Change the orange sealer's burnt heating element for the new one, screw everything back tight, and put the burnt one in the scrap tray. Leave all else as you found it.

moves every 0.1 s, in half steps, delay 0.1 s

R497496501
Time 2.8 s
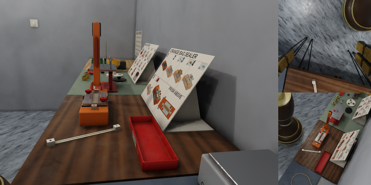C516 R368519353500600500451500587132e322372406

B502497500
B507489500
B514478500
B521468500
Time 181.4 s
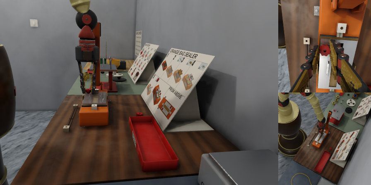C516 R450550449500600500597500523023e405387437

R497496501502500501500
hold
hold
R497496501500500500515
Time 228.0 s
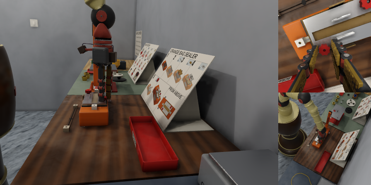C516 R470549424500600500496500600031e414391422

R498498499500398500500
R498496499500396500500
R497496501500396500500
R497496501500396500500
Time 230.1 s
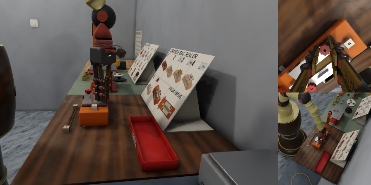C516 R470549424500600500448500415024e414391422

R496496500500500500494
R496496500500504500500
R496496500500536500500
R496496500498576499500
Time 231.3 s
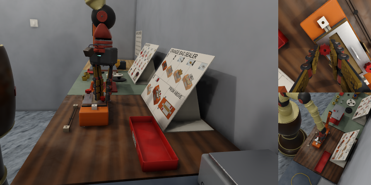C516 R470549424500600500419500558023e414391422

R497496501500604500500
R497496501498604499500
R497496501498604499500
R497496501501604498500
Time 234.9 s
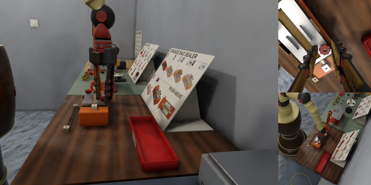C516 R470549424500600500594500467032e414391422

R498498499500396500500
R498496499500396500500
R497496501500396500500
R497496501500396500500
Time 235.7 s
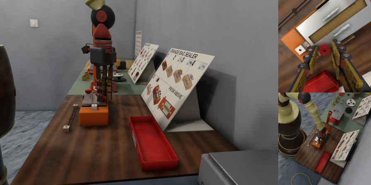C516 R470549424501600500535500594032e414391422

R497496501500396500500
R497498501500396500500
R497498501500396500500
R497496501500396500500
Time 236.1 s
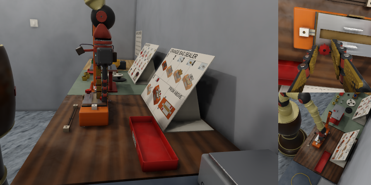C516 R470549424500600500450500586032e414391422

R498496499500398500500
R498496499500398500500
R497496501500396500500
R497496501500396500500
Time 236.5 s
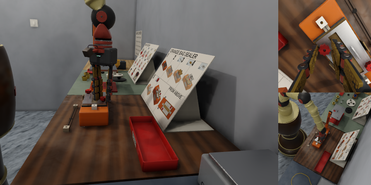C516 R470549424500600500404500526032e414391422

R497496501500396500500
R497496501500396500500
R497496501500396500500
R498496499501398498500
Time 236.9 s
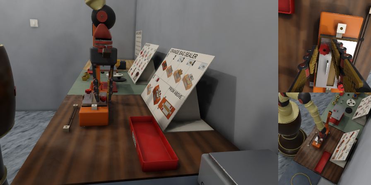C516 R470549424500600500413500451032e414391423

R498496499501400498500
R497498501500432500500
R497498501500472500500
hold
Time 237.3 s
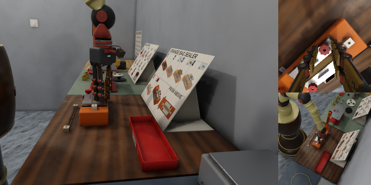C516 R470549424500600500448500415032e414392422

R497496501500500500486
hold
hold
hold
hold
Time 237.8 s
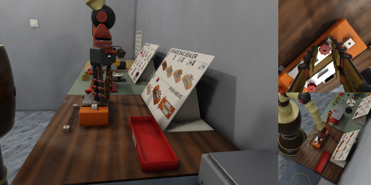C516 R470549424500600500448500415028e414392422

hold
hold
hold
R498496499500504500500
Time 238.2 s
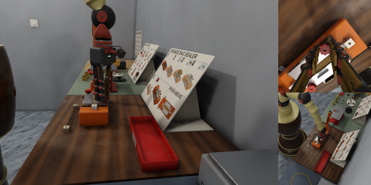C516 R470549424500600500448500415023e414392422

R498496499500536500500
R498496499498576499500
R498496499498598499500
R496496499500602500500
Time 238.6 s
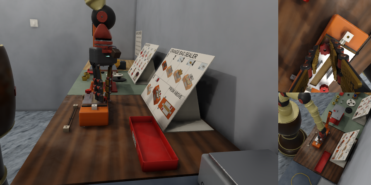C516 R470549424500600500420500440023e414392422

R496496499500604500500
R496496500498604499500
R496496500498604499500
R496496500500604500500
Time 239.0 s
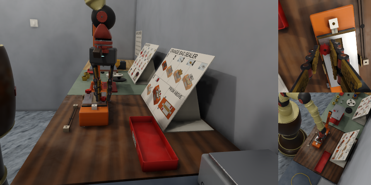C516 R470549424500600500403500523023e414391423

R496496500500602500500
R496496500500602500500
R496496500500604500500
R496496500500604500500
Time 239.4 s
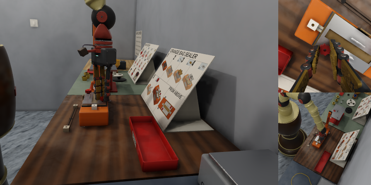C516 R470549424500600500439500579023e414392422

R496496500500604500500
R495496502500604500500
R497496503500604500500
R497496503500604500500
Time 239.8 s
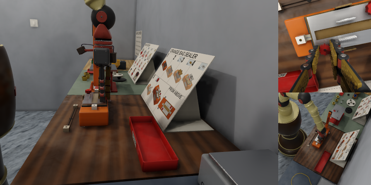C516 R470549424500600500522500598023e414392422

R497496503500604500500
R497496503500602500500
R497496503500602500500
R497496503500604500500
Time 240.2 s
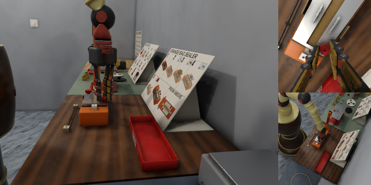C516 R470549424500600500584500554023e414392422

R497496501500604500500
R499496502500604500500
R499496502500604500500
R499496502500604500500
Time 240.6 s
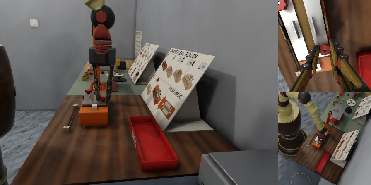C516 R470549424500600500599500489023e414392422

R499496502500604500500
R499496502500604500500
R499496502500602500500
R499496502500600500500
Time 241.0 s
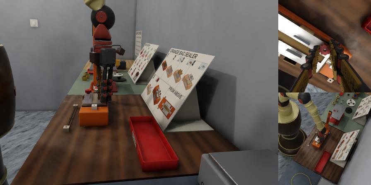C516 R470550424500600500555500417023e414392422

R500496500500568500500
R498496499500528500500
hold
hold
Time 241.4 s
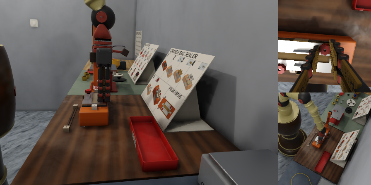C516 R470550424500600500527500404023e414392422

R498496499500500500514
R498496499500500500508
hold
hold
R497496501
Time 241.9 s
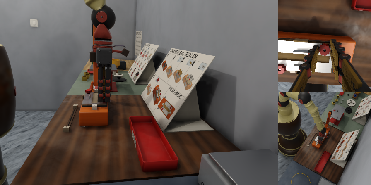C516 R470549424500600500527500404031e414392422

hold
hold
hold
R497498501500496500500
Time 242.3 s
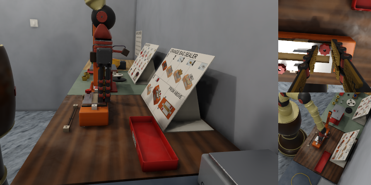C516 R470549424500600500527500404031e414392422

R497498501500464500500
R497496501500424500500
R497496501500402500500
R498496499501398498500
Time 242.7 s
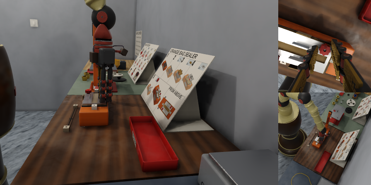C516 R470549424500600500560500420031e414392422

R498496499501396498500
R497496501500396500500
R497496501500396500500
R497498501500396500500
